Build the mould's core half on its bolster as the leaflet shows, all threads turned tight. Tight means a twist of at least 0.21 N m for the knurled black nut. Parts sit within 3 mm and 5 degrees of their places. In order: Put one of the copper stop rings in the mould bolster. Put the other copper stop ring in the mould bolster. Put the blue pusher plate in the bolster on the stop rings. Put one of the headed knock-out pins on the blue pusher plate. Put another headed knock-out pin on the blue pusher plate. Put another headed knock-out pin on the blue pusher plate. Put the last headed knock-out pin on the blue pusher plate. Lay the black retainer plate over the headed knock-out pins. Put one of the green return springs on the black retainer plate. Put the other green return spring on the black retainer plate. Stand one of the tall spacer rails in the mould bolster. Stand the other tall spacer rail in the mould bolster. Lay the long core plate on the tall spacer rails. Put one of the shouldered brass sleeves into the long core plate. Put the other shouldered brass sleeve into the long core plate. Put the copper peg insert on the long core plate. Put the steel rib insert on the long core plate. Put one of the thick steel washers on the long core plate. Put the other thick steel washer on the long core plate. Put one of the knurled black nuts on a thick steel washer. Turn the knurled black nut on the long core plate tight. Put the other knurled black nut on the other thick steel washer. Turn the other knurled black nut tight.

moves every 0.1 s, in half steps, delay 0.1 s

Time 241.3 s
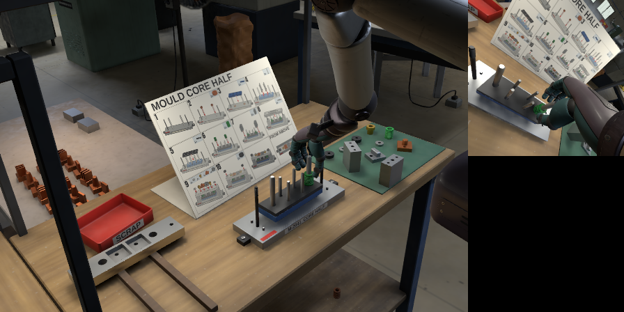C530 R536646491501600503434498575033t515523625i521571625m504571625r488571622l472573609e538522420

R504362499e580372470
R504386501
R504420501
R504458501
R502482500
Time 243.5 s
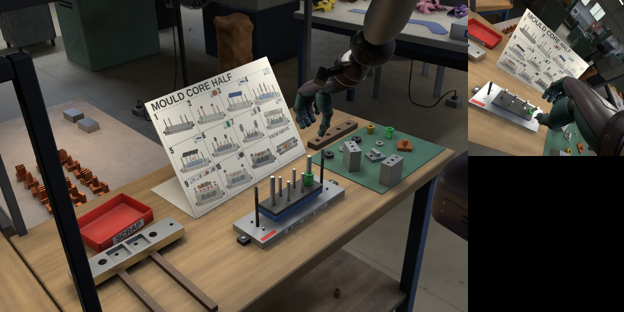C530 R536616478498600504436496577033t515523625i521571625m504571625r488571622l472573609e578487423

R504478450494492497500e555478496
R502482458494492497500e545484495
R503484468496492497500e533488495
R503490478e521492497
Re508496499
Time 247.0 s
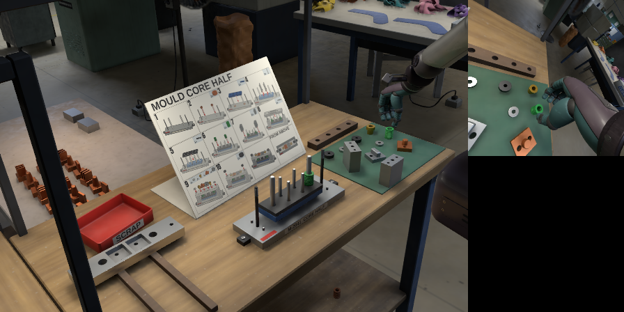C530 R607659567500600499470501596033t515523625i521571625m504571625r488571622l472573609e632551475

hold
hold
hold
R496496497
R494496497
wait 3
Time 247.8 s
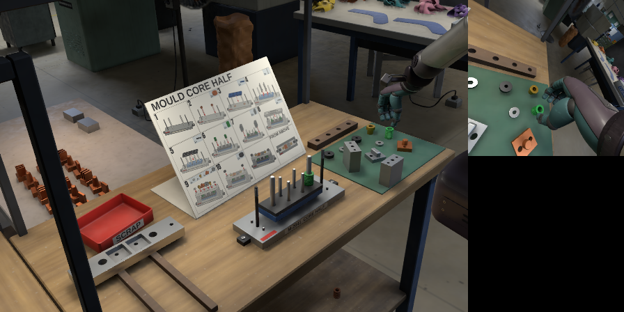C530 R607659567500600499470500596033t515523625i521571625m504571625r488571622l472573609e631551475

R501506496
R503514496
R503528496
R502534498
R500532498
R500524498
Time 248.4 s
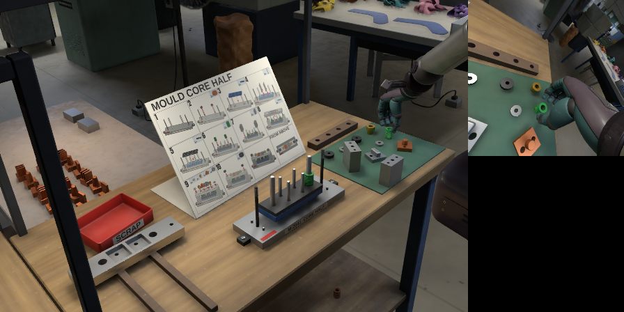C530 R607665567500600499470501596033t515523625i521571625m504571625r488571622l472573609e631556475

hold
hold
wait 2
Rt500506500i500495500m500495500r500495500l500495500
hold
Rt500506500m500495500r500495500l500495500
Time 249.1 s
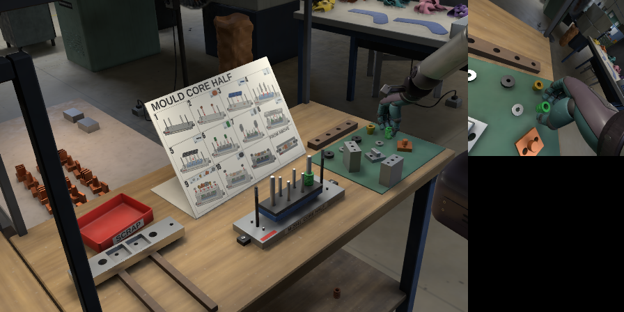C530 R607667567500600499470500596029t515525625i521569625m504569625r488569622l472571609e631558475

Rt500505500i500495500m500495500r500495500l500495500
Rt500505500i500495500m500495500r500495500l500495500
Rt500505500i500495500m500495500r500495500l500495500
Rt500499500i500495500m501500500r500495500l500495500
Rt500504498i500499499m501499499r500495500l500495500
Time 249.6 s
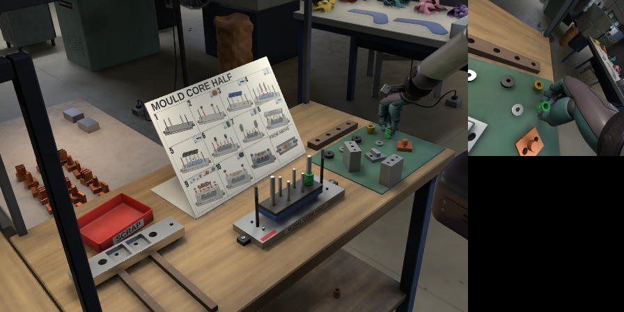C530 R607667567500600500470500596018t515530625i521562626m503563626r488561622l472563609e631558475

Rt501511497i500497499m501497499
Rt501516495i500496498m500496498
R499490496t501512497
R499476496t500510497m500495498
R495446493500498500500t500509498
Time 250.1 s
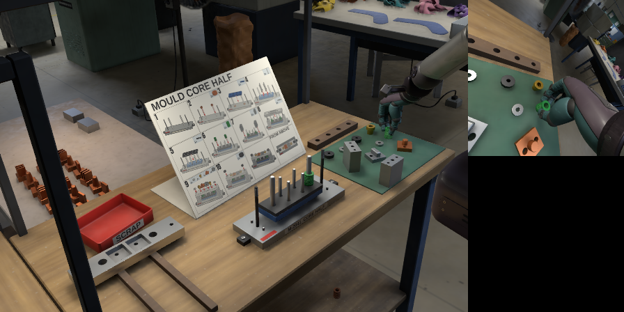C530 R607666567500600499470500596016t516532624i522562625m504564626r488557622l472559609e631556475

R490408486
R476378474502494500500
R459366453500490500500
R440374432500486500500
R424388415498482500500t500511497i499494499m500494498
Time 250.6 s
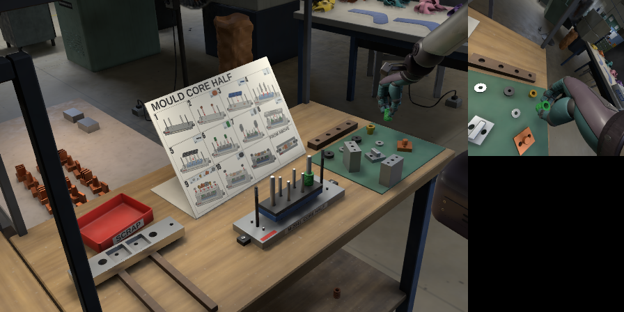C530 R602644562500600500466500594016t516532624i522562625m504564626r488557622l472559609e631532471

R412410403498478502500t500512496i499494498
R403428394500476502500t501514496i499493498
R396444389500474500500m501494498
R392456384500474500500
R391468382498474500500t500513496
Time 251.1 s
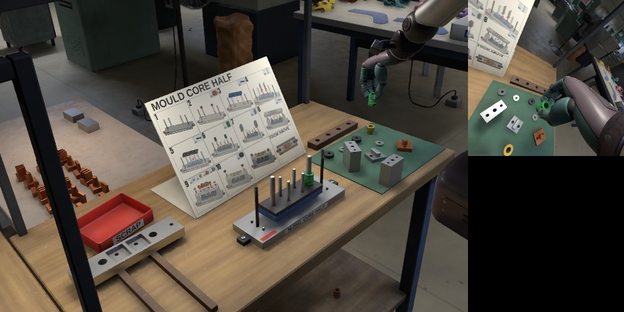C530 R581627541500600500451500587015t516533624i521562625m504564626r488557622l472559609e624511461

R391478380498474500500
R393484382498474500500
R393490382498474500500
R391494382500474502500t500508498i500495499
R391498380500474502500
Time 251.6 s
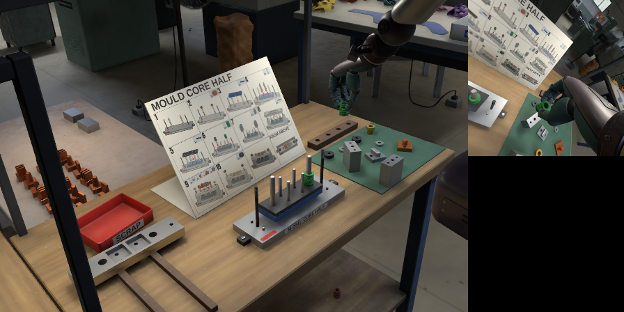C530 R557623515500600500435500576015t516533624i521562625m504564626r488557622l472559609e611501454

R393500380500474500500
R393502380498474500500i499495498
R393504382498474500500
R393508382500474500500
R394516385500474500500
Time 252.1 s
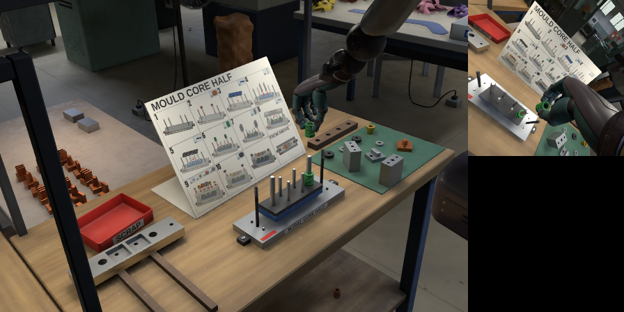C530 R532623490500600499421501561016t516532625i521561625m504563626r488557622l472559609e593497448

R400528389500476500500
R421538411500480502500
R450542444500486502500
R480536473
R495520491
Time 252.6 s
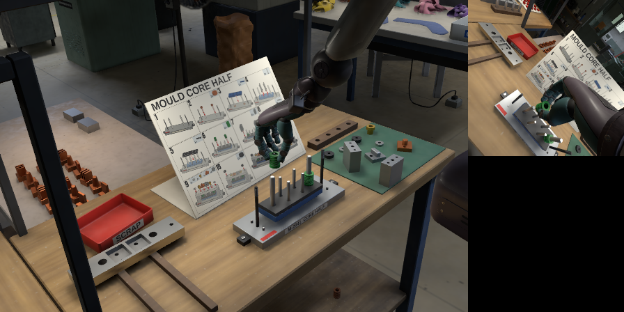C530 R513631470500600500412500548016t516532625i521562625m504563626r488557622l472559609e577501445

Rt499510497m500495498
R502500498
hold
hold
hold
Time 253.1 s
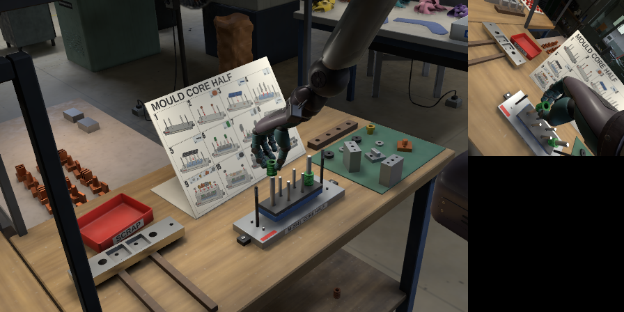C530 R513633470500600499412500548016t515532625i521562625m503563626r488557622l472559609e576502445

hold
R506498501
hold
R506498501
hold
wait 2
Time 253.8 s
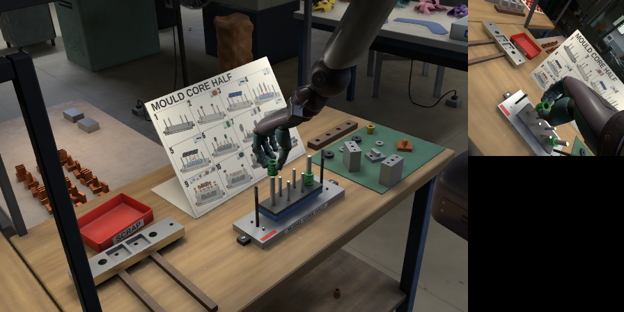C530 R513633470500600499412500548016t515532625i521562625m503563626r488557622l472559609e577502446

R502502500502500500500
R502504502506500501500
R502508502
R502510500
R504512499
R502512498
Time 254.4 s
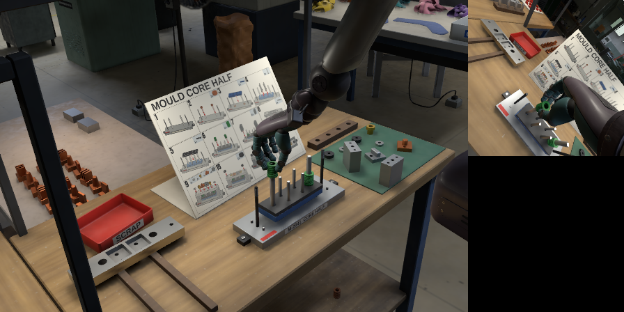C530 R513635471500600502412499548016t515532625i521562625m503563626r488557622l472559609e575503446

R502512498
R502512500e482508497
R502510498e484506496
Re490504497
hold
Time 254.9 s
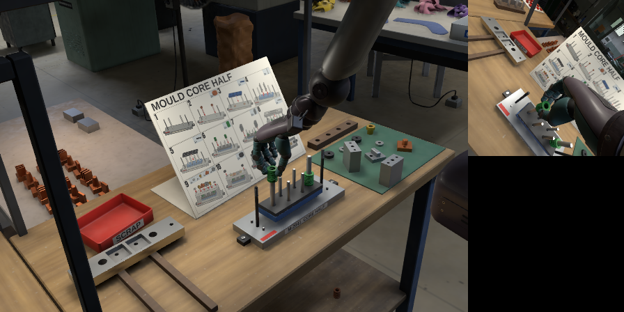C530 R513637470500600502412499548016t515532625i521562625m503563626r488557622l472559609e572505446

R504498501
hold
hold
R502508498
R502522498
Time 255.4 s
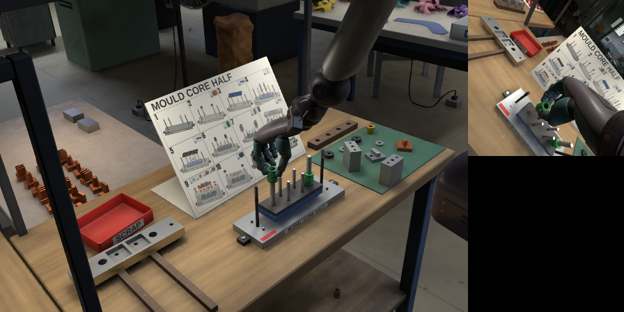C530 R513638471500600502412499548016t515532625i521562625m503563626r488557622l472559609e572505446

R502542498
R502556500
R504562501
R504562501
R504550499
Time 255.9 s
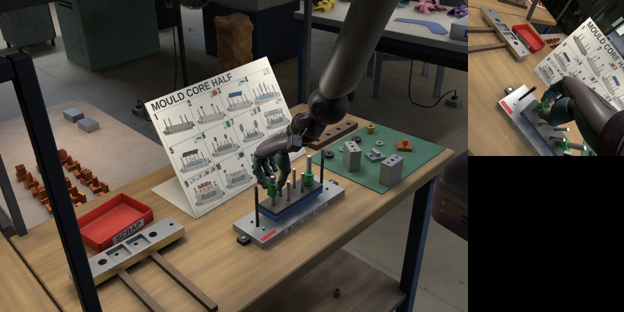C530 R513649471500600502412499548016t515532625i521562625m503563626r488557622l472559609e567515451

R502536498
R502518498
hold
hold
hold
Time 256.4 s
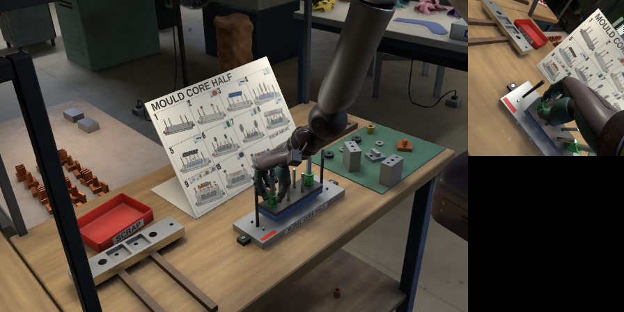C530 R513654471500600502412499548016t515532625i521562625m503563626r488557622l472559609e565519452

Rt499506499i500498500m500497499
Rt500501500i500499500m500499500
Rt500498500i500502500m500502500r500502500l500502500
Rt500496500i500504500m500504500r500504500l500504500
Rt500492500i500508500m500508500r500512500l501509500
Rt500480499i500520500m501518499r500523500l500523500
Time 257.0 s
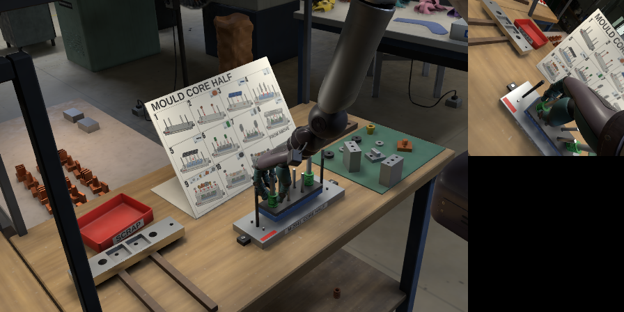C530 R513654471500600502412499548024t515528625i521566625m503568626r488561622l473563609e565519452

Rt500477500i500522500m501518500r500522501l499526500
Rm501516500l500518500
Rt500491500i500508500m500508500r500511499l501507500
Rl501501500
Rl500503499
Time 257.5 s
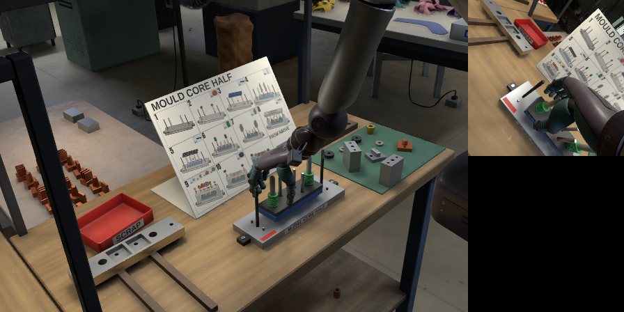C530 R513654471500600502412499548068t515505625i521588626m504588626r488587622l473588610e565519452

hold
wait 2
R502490498
R502474498
R511452508500504500500
R530430527500514500500
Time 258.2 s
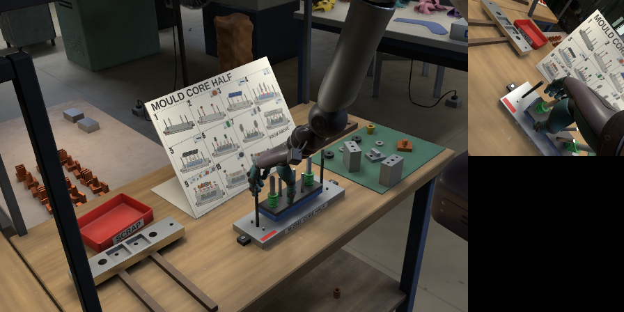C530 R513652471500600502412499548069t515505625i521588626m504588625r488589621l473588610e566516451

R555422553500526500500
R577434577500538500500
R593452593500544500500
R602470603498548500500
R605480605498550500500
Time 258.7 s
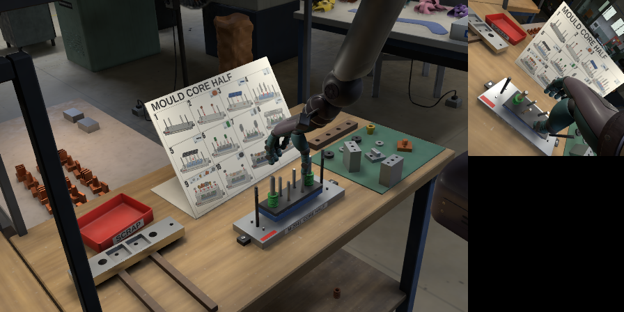C530 R527638485500600502426499567069t515505625i521588626m504588625r488589621l473588610e577505448

R605488605498550500500
R605494605500550500500
R603496605500550500500
R603502605500550500500
R603510605500550500500
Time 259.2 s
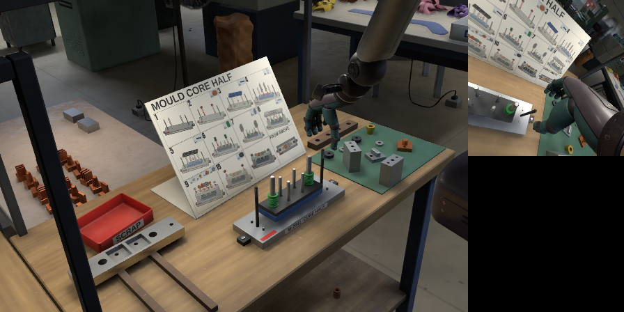C530 R550636508500600500457500590069t515505625i521588626m504588625r488589621l473588610e583505452

R598524600500548500500
R588546588500542500500
R569560567502534500500
R543560539
R518544515502508500500
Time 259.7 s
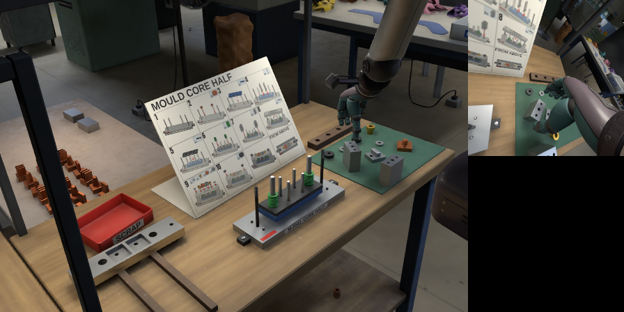C530 R570645527500600500488500599069t515505625i521588626m504588625r488589621l473588610e582517460

R506524503
hold
hold
hold
hold
hold
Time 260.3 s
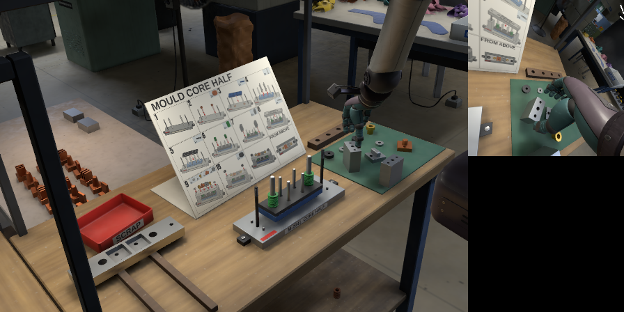C530 R571650529500600500490500599069t515505625i521588626m504588625r488589621l473588610e581519462

hold
R500498498
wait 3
R501512496
R501526496
R501544496
R500550500500502500500
R500546500
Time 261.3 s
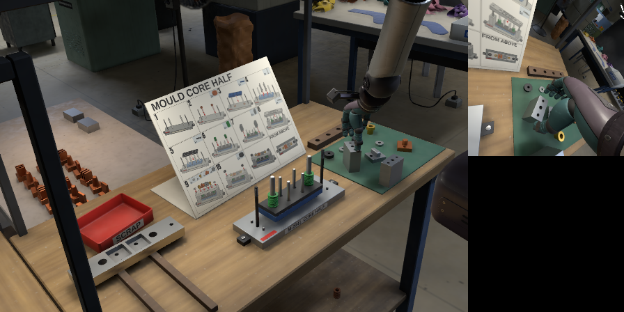C530 R571655528500600500490500599069t515505625i521588626m504588625r488589621l473588610e580524464

R500536498
R502520498500500500500
R502508498
hold
hold
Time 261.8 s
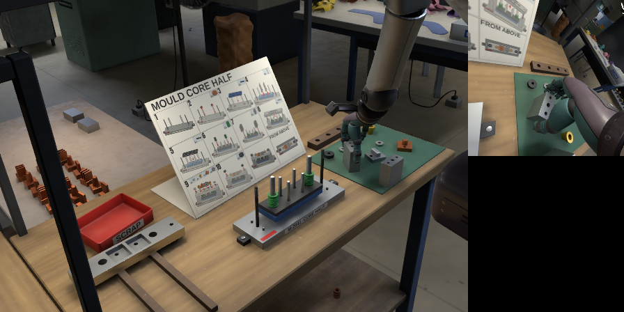C530 R571661528500600500490500600069t515505625i521588626m504588625r488589621l473588610e580529466

hold
Rt500504500i500496500m500495500r500495500l499498500
Rl499498500
Rt500504500i500496500m500495500r500495500l499499499
Rt500504500i500496500m500495500r500495500l499502499
Ri500496500m500495500r500495500l499503498
Rt500504500i500495500m500499500r500495500l499506498
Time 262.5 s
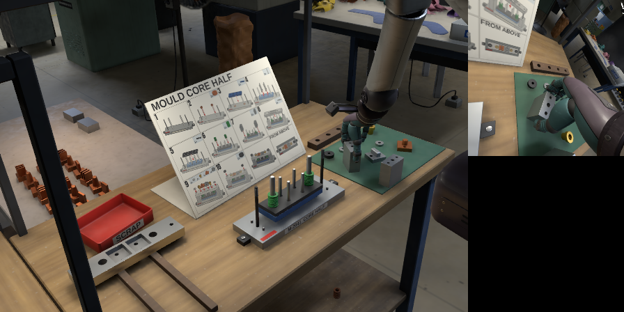C530 R571661528500600500490500600058t515510625i521583626m504582626r488582621l473582611e580529466

Rt500504500i500499500m500501500r500495500l499508498
Rt500506499i500497499m500497499
Rt501524496i500488498m500491498l499505499
Rt503539490i499478496m500486497l499500500
R502496498t504543487i499475496m500485497l500498500
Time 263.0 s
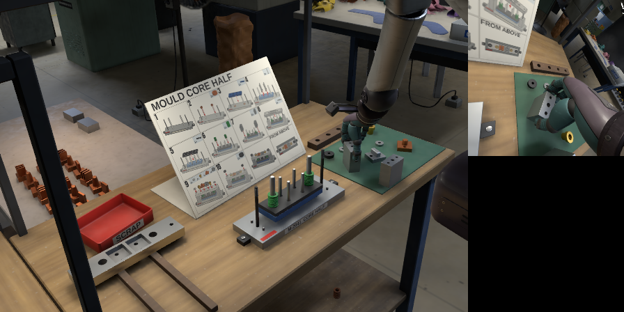C530 R571661528500600500490500600053t515514624i521581625m504582625r488576621l472589609e580529466

R502492498t504544486i499473495m501483497r500499500
R502486500m501482496r500497500l500498500
R500476500l500498501
R498448498
R497408495500498500500
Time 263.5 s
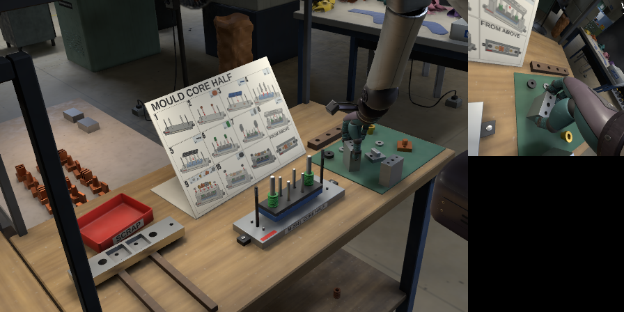C530 R571658528500600500490500600052t515515625i521581625m504582626r488573621l472586610e580526465

R492374489500492500500t504543485l500501500
R483350477500486500500
R470350461500476500500
R454360442500466500500
R437388422500452500500
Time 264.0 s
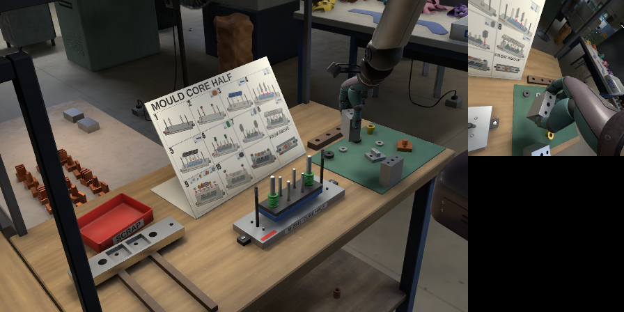C530 R565629522500600500478500597052t516515624i521581626m504582626r488573621l472587610e586503451

R421418405500442500500
R415458398500438500500
R416500400500438500500
R435530421500452500500
R461544453500470502500
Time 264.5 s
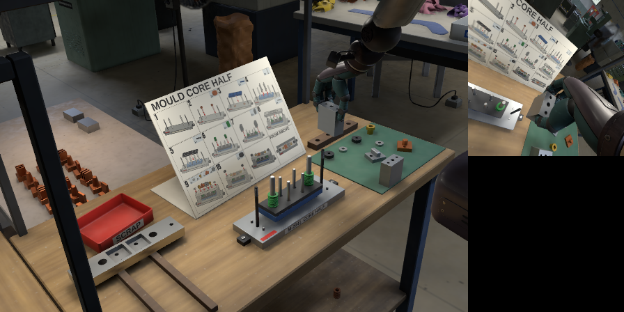C530 R548622502501600501439500579052t516515624i521581626m504582626r488573621l472587610e596495446

R485538479
R497522493
hold
hold
hold
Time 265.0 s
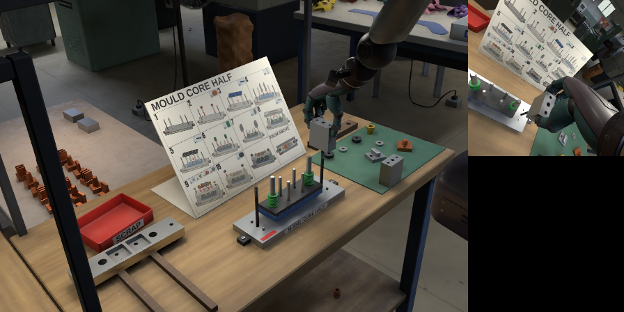C530 R546628500500600500434500575052t516515624i521581626m504582626r488573621l472587610e597499450

hold
R504498499500498500500
R504500499500498498500
R504504499
R502506498
R500508498t502543486i500472494l500501500
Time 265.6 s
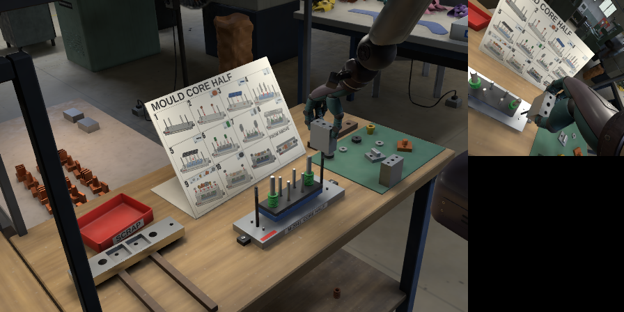C530 R546629500501600500434501575052t516515624i521581626m504582626r488573621l472587610e596500451

R500508498
R500508498
R502506498
R502502498
hold
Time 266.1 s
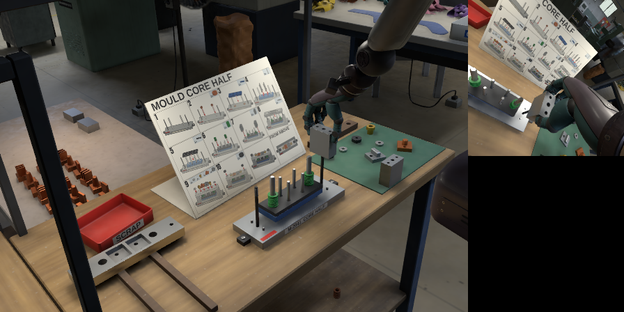C530 R546632500501600500434501575052t515515625i522581626m504582626r488573621l473587610e595502453

hold
hold
R502512498
R502532498
R502554498
R502564498e489556543
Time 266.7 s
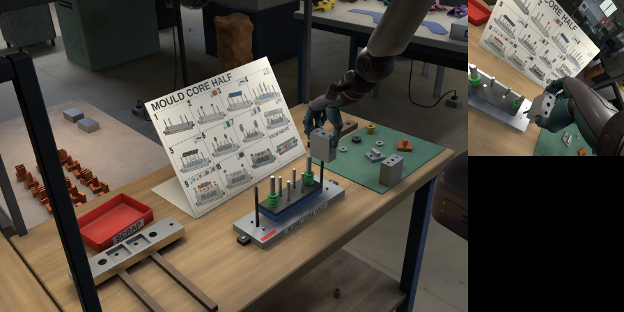C530 R546638500501600500434500575052t515515625i522581626m504582626r488573621l473587610e594506456

R502572498e489564545
R502572498t505543485e487566543
R502562498e485558532
R503548496e488548524
R502532498e491534517
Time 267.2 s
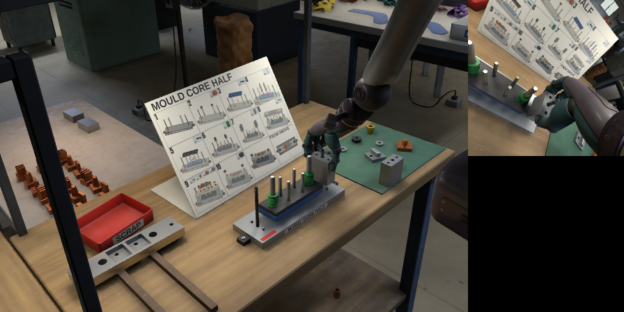C530 R546653500501600500434501575052t516515625i522581626m504582626r488573621l473587610e591519465

R502522498e490526511
R502510498
hold
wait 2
R500502498t502523495i499486498m500491498
Rt500501500i500499500m500499500l500501500
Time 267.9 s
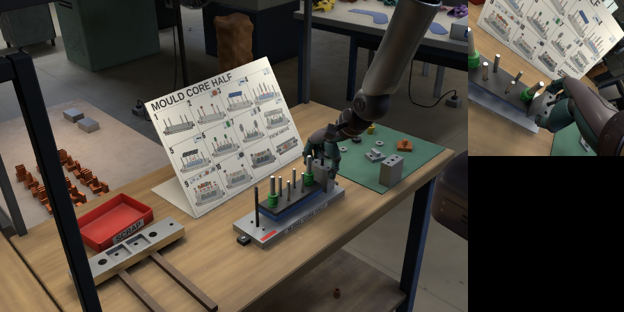C530 R546657500501600500434500575052t516515624i522581626m504582626r488573621l473587610e590522466

R502500498t500498500i500502500m500502500r500502500l500502499
Rt500497500i500504500m500504500r500505500l500504499
Rt500488499i500510500m500510500r500514500l499509496
Rt500488499i500512499m500511499r500514500l500508497
Rt500493500i499506500m500505500l500504499
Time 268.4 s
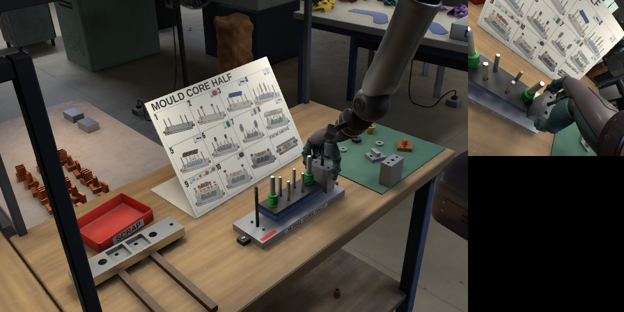C530 R546657500501600500434500575072t515504624i522591626m504591626r488585622l472595607e590522466

Rt500500501i499498500m500498500l500498501
Rt500503500i499495500l500494503
Rt500503500m500497500
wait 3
R500498498
R500488498
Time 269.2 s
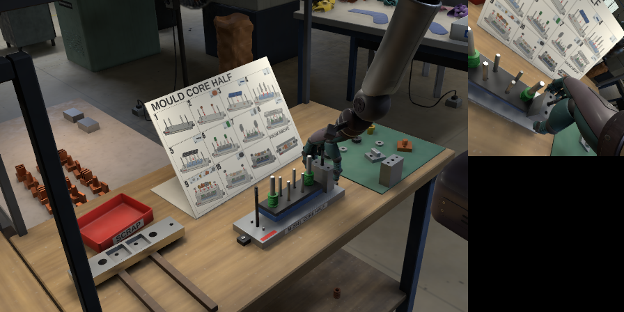C530 R546657500501600500434500575069t515505624i521589625m504589626r488589621l472591609e590522466

R500468498
R504436499
R508400501500504500500
R526378504500522500500
R549374510500548500500
